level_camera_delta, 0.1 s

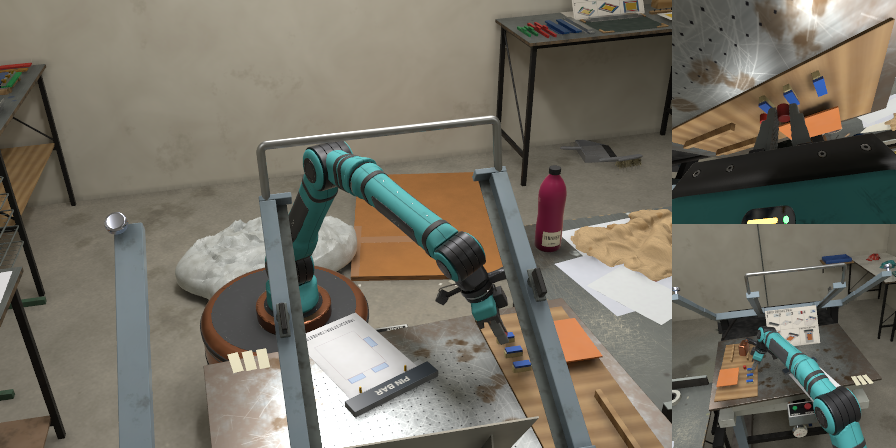R 305 1013 1257, 43 90 -5, 11 0 99, 16. Base. Camera 1090, -3 49 87, 100 6 0

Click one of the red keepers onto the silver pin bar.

R417495480500528500484 B500500500
